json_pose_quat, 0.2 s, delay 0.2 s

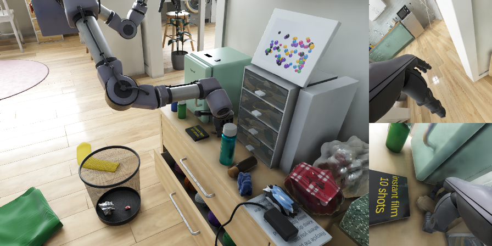R 457 -464 434, 10 -6 -99, 64 77 2, 20, tips 15 22 108, 23 70 109, 5 44 68, -11 40 61, -27 38 55. L 575 240 796, 0 0 -100, -100 0 0, 96, tips 15 12 123, 26 -105 124, 5 -106 125, -16 -106 122, -40 -102 103. Base. Camera -79 -1146 1043, 40 73 -55, 88 -48 0
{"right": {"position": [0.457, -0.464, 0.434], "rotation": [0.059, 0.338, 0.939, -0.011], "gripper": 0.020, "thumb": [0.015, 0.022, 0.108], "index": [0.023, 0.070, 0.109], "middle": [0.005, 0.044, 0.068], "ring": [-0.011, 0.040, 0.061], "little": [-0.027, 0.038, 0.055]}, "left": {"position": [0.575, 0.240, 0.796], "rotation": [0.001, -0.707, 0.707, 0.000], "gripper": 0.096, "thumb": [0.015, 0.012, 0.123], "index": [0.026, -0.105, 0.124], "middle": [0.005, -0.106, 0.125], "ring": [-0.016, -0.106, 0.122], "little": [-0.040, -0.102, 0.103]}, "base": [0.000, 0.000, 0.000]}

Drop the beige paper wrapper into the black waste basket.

{"right": {"position": [0.457, -0.464, 0.436], "gripper": 0.005, "thumb": [0.016, 0.026, 0.107], "index": [0.023, 0.065, 0.107], "middle": [0.005, 0.044, 0.064], "ring": [-0.011, 0.041, 0.057], "little": [-0.027, 0.039, 0.053]}}
